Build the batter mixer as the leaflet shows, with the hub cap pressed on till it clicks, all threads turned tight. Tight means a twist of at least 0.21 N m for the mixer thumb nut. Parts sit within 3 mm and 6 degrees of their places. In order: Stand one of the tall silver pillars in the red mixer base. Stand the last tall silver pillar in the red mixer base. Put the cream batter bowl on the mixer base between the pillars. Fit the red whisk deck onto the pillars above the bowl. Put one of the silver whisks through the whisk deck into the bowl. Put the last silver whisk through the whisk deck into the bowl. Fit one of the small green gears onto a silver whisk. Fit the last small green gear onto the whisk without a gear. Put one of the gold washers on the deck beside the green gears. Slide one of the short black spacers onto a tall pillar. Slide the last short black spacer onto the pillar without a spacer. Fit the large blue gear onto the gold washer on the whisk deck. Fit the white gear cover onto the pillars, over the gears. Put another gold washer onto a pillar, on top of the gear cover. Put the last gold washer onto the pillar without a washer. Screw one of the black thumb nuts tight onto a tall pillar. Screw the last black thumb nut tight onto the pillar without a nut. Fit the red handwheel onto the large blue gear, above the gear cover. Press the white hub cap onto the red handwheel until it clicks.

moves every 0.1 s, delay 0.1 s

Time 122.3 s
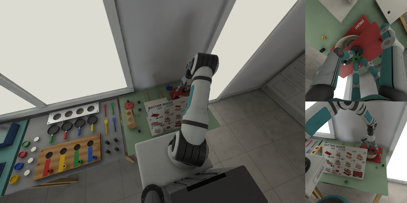C556 R579707426502600499486501599022t500481646i590471645m511516646r488515646l400467640e557581350

R500505499
R500505499501499500500
R500505498m496493496r506492495
R499505498
R499504499
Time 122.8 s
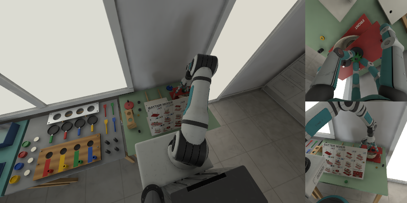C556 R579710426502600500485501599022t500481646i590471645m511516646r488515646l400467640e557583350

R500504499
R500505499
R500505499
R499504499
R500504499
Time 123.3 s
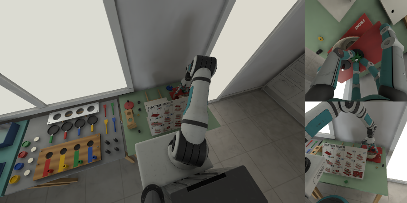C556 R579713426502600500485501599022t500481646i590471645m511516646r489515646l400467640e557585351

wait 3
Rt500507497m497495498r503495498
R500500499t500502499m499499499r501499499
Rt500499500m500501500r500501500
Rm500501500r500501500
Rt500499500m501501500r499501500
R499498498t500499500
